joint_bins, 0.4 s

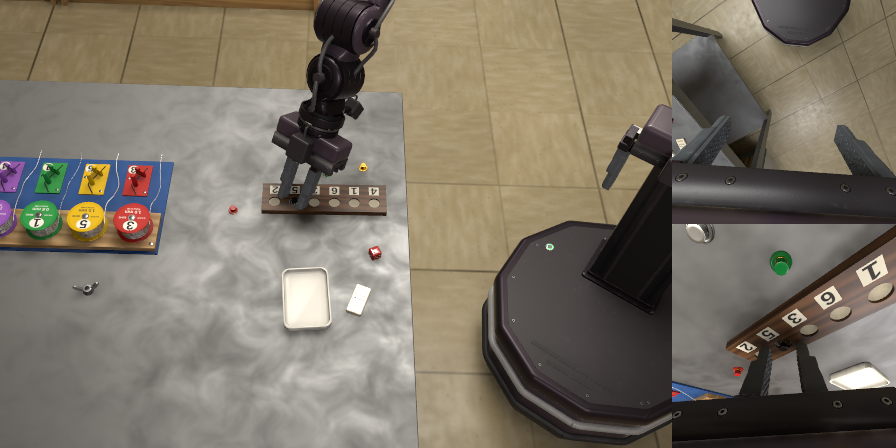R joints -4 81 -16 90 -39 -7 84, 497 -523 26, 50 0 -87, 0 100 0, 26. L joints 151 -6 -127 110 -28 44 -150, 370 -61 254, 0 0 -100, 0 100 0, 110. Torso joints 729. Camera 1025 -93 958, -47 -31 -83, -58 81 3

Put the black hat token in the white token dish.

128 128 128 128 128 128 128 0 128 128 128 128 128 128 128 255 128
